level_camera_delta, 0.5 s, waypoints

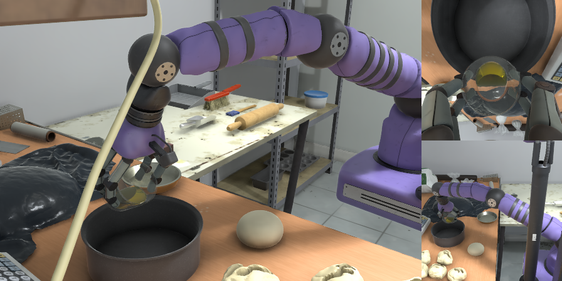R -144 341 681, -25 94 24, -69 0 -72, 62, tips 19 -40 146, 18 38 146, -18 38 146, -18 -39 146. Camera 468, 0 35 94, 100 -1 0

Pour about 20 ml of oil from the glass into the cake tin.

R500499500500500500485t500517497i500474494m500474494r500526494
